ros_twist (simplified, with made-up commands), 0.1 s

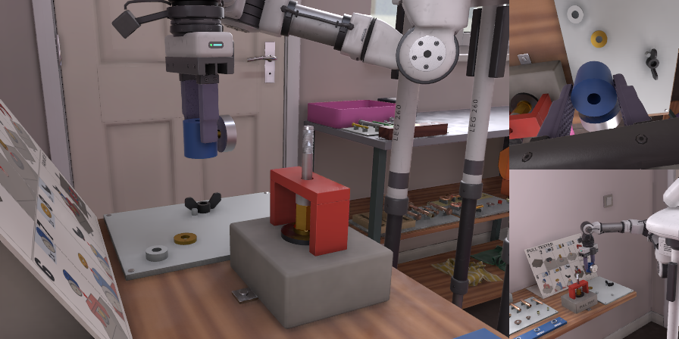R 721 68 157, -1 0 -100, 3 -100 0, 43. Camera 934 616 256, -46 -85 -25, -88 47 0

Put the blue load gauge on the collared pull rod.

twist: {linear: {x: -0.111, y: 0.183, z: 0.116}, angular: {x: -0.01, y: -0.01, z: -0.12}}
gripper: {position: 0.035}
